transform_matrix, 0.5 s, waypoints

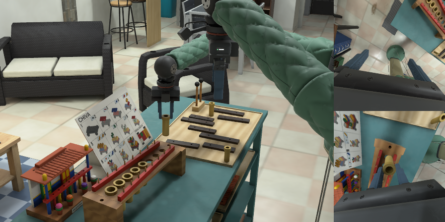R 760 -264 281, 0 -1 -100, -100 -6 0, 34. L 590 318 635, 0 0 -100, 0 -100 0, 110. Base. Camera 644 1303 1003, 6 -91 -41, -100 -7 0
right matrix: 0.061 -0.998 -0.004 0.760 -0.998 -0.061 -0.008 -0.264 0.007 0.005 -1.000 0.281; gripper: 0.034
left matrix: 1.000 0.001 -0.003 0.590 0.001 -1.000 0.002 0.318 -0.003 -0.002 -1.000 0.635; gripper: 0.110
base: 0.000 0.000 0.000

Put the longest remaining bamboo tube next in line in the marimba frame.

right matrix: 0.064 -0.998 -0.003 0.813 -0.998 -0.064 -0.009 -0.167 0.008 0.003 -1.000 0.260; gripper: 0.024
left matrix: 1.000 0.001 -0.002 0.590 0.001 -1.000 0.003 0.320 -0.002 -0.003 -1.000 0.635
